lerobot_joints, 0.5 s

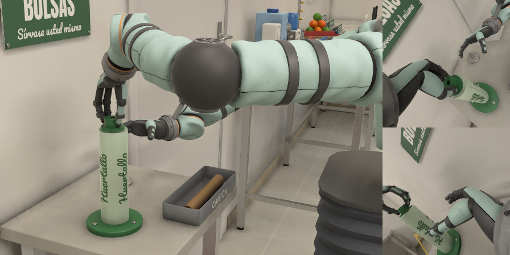R joints 72 28 -84 56 -127 -36 -47, 615 65 157, -18 98 1, 98 18 -1, 76, tips 12 -5 105, 18 83 105, 4 84 105. L joints 78 66 -61 97 96 -68 41, 587 197 234, 0 0 -100, -87 49 0, 23, tips 17 -22 104, 17 -59 105, 3 -56 104. Torso joints 228. Base. Camera 75 1046 519, 36 -89 -29, -92 -38 2
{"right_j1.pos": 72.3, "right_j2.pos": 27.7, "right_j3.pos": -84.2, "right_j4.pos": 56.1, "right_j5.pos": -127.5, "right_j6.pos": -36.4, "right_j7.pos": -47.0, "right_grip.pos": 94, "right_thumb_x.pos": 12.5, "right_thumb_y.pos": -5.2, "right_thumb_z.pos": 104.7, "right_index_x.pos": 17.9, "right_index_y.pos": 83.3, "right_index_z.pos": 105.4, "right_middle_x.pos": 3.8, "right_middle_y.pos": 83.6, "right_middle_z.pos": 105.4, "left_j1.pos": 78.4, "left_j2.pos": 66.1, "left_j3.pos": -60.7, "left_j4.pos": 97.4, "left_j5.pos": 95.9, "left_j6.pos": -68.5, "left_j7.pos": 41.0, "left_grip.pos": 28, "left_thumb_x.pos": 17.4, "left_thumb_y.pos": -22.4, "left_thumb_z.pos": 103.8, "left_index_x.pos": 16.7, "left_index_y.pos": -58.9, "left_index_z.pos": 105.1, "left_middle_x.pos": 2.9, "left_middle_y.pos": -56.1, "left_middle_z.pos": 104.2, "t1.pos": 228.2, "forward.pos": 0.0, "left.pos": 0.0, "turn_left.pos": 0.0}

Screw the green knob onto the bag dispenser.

{"right_j1.pos": 72.3, "right_j2.pos": 27.6, "right_j3.pos": -84.3, "right_j4.pos": 55.9, "right_j5.pos": -127.5, "right_j6.pos": -36.5, "right_j7.pos": -46.9, "right_grip.pos": 95, "right_thumb_x.pos": 12.6, "right_thumb_y.pos": -6.0, "right_thumb_z.pos": 104.5, "right_index_x.pos": 17.8, "right_index_y.pos": 83.3, "right_index_z.pos": 105.4, "right_middle_x.pos": 3.8, "right_middle_y.pos": 83.8, "right_middle_z.pos": 105.4, "left_j1.pos": 75.3, "left_j2.pos": 61.4, "left_j3.pos": -53.6, "left_j4.pos": 84.3, "left_j5.pos": 120.9, "left_j6.pos": -74.6, "left_j7.pos": -4.1, "left_grip.pos": 6, "left_thumb_x.pos": 12.3, "left_thumb_y.pos": -43.7, "left_thumb_z.pos": 96.7, "left_index_x.pos": 17.2, "left_index_y.pos": -42.4, "left_index_z.pos": 100.1, "left_middle_x.pos": 3.8, "left_middle_y.pos": -52.2, "left_middle_z.pos": 102.9, "t1.pos": 228.2, "forward.pos": -0.3, "left.pos": -0.1, "turn_left.pos": 0.0}
